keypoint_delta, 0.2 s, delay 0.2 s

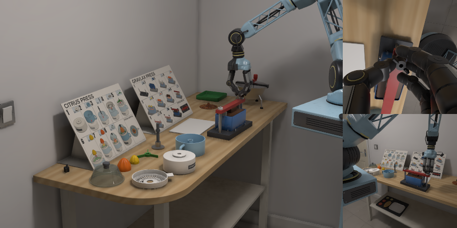R 352 630 2541, 9 100 -3, 92 -10 -38, 18, tips 0 -19 176, 30 1 176, 0 22 179, -30 5 176. Base. Camera 813, 0 28 96, 100 0 0

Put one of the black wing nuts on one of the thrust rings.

R500498500495500502504499498t500497499i500502500m500502499r500502500
